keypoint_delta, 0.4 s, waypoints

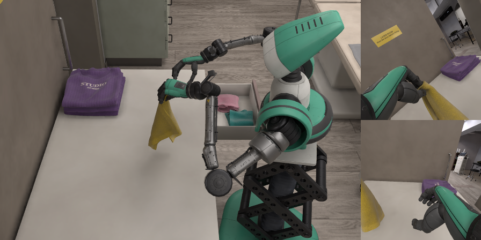R 16 1088 1483, -35 78 -52, -93 -23 29, 50, tips 15 14 124, 21 79 125, 4 79 125, -13 80 121, -28 81 109. L -53 989 1236, -46 85 26, 81 52 -28, 0, tips 14 -39 125, 22 -51 126, 6 -50 125, -12 -47 121, -27 -49 109. Base. Camera 2139, 1 67 74, 100 -1 0

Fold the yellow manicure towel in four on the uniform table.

R508511506494494494503494490t500499500i500500500m500500500l500500500 L500475502500502489501503492t506457475i496526487m499512493r500500500l500499500 B500500500
